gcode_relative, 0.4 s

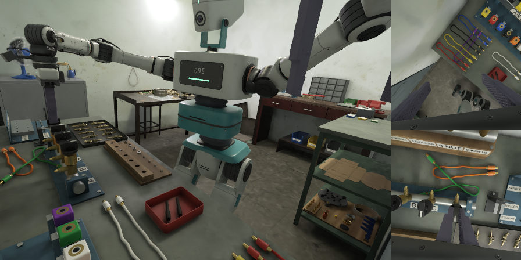R 556 -306 977, 1 -1 -100, -22 -98 0, 13. L 464 464 1175, 0 0 -100, 59 -81 0, 128. Base. Camera 811 460 1195, -78 -54 -32, -59 81 8

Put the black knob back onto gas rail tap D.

T1 G91 G1 X0.0 Y0.0 Z0.0 A0.1 B-0.1 C0.0 S30.2
